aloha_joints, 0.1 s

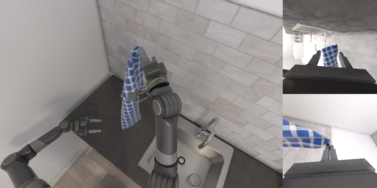R joints 115 0 39 52 -48 63, 658 185 930, 56 82 13, -32 7 95, 4. L joints -9 67 103 145 -40 -85, 491 376 317, 65 -74 -17, 76 66 1, 61. Torso joints 760. Camera 313 -25 1267, 49 28 -83, 56 -83 6
[-0.157, 1.168, 1.791, 2.528, -0.692, -1.481, 0.55, 2.008, 0.006, 0.674, 0.902, -0.833, 1.098, 0.03, 0.760]

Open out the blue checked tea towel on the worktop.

[-0.174, 1.128, 1.827, 2.529, -0.632, -1.495, 0.60, 2.046, 0.018, 0.645, 0.912, -0.816, 1.257, 0.05, 0.760]
